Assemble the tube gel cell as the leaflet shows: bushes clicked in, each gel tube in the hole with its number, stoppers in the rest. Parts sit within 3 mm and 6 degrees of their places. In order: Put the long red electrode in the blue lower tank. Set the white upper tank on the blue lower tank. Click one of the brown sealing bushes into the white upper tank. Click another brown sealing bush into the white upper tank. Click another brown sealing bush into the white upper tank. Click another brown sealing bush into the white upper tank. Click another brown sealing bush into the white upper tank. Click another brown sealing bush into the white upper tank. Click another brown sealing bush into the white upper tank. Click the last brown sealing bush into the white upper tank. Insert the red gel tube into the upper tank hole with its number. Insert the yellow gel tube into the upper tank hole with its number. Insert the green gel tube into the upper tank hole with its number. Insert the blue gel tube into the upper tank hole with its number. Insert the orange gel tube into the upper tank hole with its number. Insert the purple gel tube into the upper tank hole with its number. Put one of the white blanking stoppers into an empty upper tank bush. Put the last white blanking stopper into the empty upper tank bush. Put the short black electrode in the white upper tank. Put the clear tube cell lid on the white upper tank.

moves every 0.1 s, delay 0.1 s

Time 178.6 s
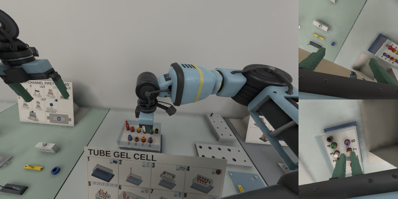C537 R495592317500600499489499401013e576535313 L408554324500600500599500517110e375525260

R469531504
R486535503e485515502
R497527501
hold
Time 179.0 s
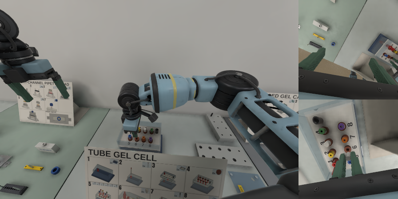C537 R484604318500600500489500401013e561539314 L408554324500600500599500517110e375525260

R500503500
hold
hold
R501500500
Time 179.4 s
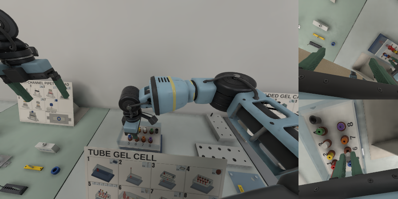C537 R484606318500600500489500401013e561541315 L408554324500600500599500517110e375525260

R501500500
R500504500
R499508501
R500511501
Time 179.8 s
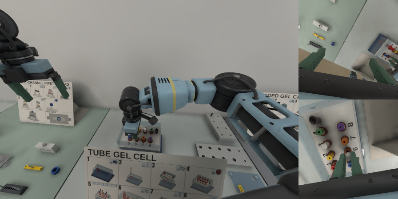C537 R484607318500600500489500401013e561541315 L408554324500600500599500517110e375525260

R500510500
R500510500
R500508500
R500505500
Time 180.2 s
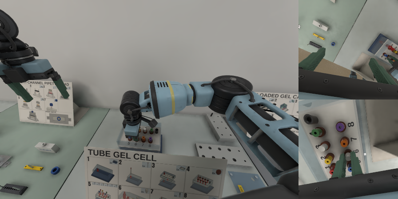C537 R484611318500600500489500401013e561544315 L408554324500600500599500517110e375525260

hold
hold
R500503500500500500515
hold
hold
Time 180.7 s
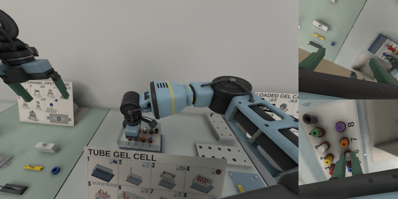C537 R484611318500600500489500401020e561544315 L408554324500600500599500517110e375525260

hold
R500492499
R500479499
R509472505500496500500
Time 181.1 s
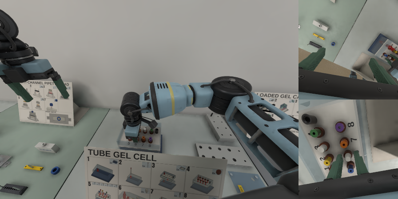C537 R484611318500600500489500401028e561544315 L408554324500600500599500517110e375525260

R527476513500490500500
R544484519500485500500
R554490524501482499500
R558493526501480499500
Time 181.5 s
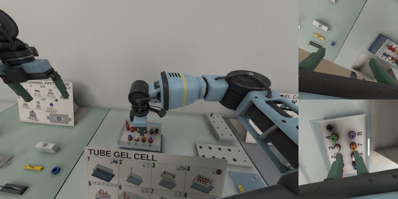C537 R494601323499600501502501400028e572539314 L408554324500600500599500517110e375525260

R558495526501479499500
R559497526501478499500e548499485
R559499526501478499500e544499483
R559501526501479499500
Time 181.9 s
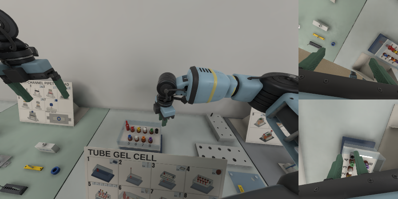C537 R519599334500600503532503405028e593539309 L408554324500600500599500517110e375525260

R559503526501479498500
R559505526501479498500
R559507527501479498500
R558509526501479498500
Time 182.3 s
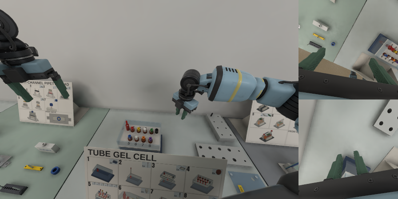C537 R544600346500600505560504420028e610541301 L408554324500600500599500517110e375525260

R558511526501479498500e521504484
R557512526501479498500
R557513526501479498500
R557516526502479498500
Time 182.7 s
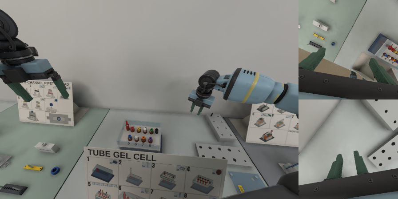C537 R569604357500600507581503442028e619544294 L408554324500600500599500517110e375525260

R557518526502479498500
R557519525501479498500
R556519525501479497500
R548519522501482498500
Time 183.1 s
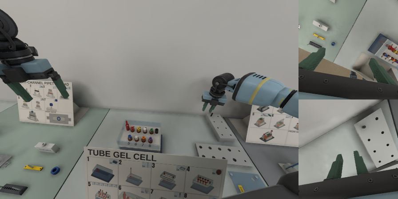C537 R594612368500600509595502469028e622548291 L408554324500600500599500517110e375525260

R534519516501487498500
R518515509501493498500
R506507504501497499500
hold
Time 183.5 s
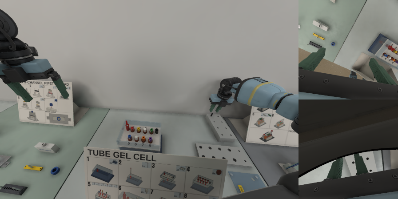C537 R610620375501600510599500488028e619552294 L408554324500600500599500517110e375525260

hold
hold
R499508500
R499516500e497503502
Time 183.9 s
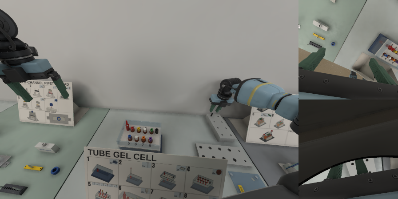C537 R610620375501599510599500489028e619552294 L408554324500600500599500517110e375525260

R499520500
R498517500
R499512499
R500504500
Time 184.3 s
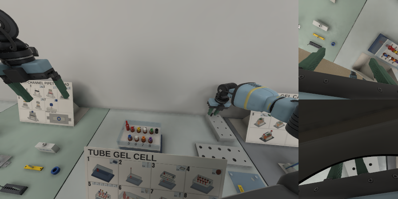C537 R609628375501599510599500489028e618554295 L408554324500600500599500517110e375525260

hold
hold
R500500500500500501472
hold
R500500500500500500500
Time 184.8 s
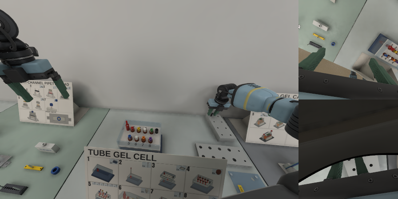C537 R609628375501599510599501489027e618555295 L408554324500600500599500517110e375525260

hold
hold
hold
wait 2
R500497500
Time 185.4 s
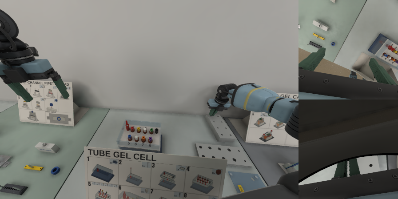C537 R609628375501599510599500489007e618555295 L408554324500600500599500517110e375525260

R500485500
R499471500
R498458499
R494453497500502500500
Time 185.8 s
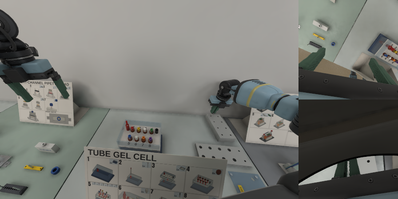C537 R609620375501599511599500489007e619553294 L408554324500600500599500517110e375525260

R476460489499507501500
R457473480499513501500
R445481475499516500500e504488495
R442484473499518500500e499488500
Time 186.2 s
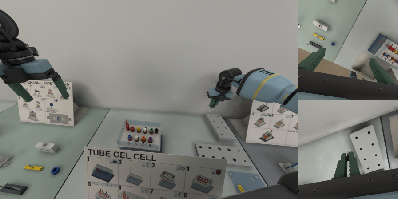C537 R596604369502599510597501476007e622546291 L408554324500600500599500517110e375525260

R441486473499518501500
R440486473499518501500
R440486473499518500500
R440486473499518500500
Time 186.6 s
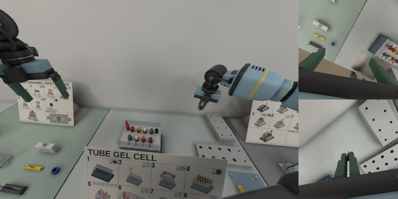C537 R571598358504600508587501451007e620542293 L408554324500600500599500517110e375525260

R440486473500518500500e476487517
R441486473500518501500
R441485473500518500500
R440485473500518500500
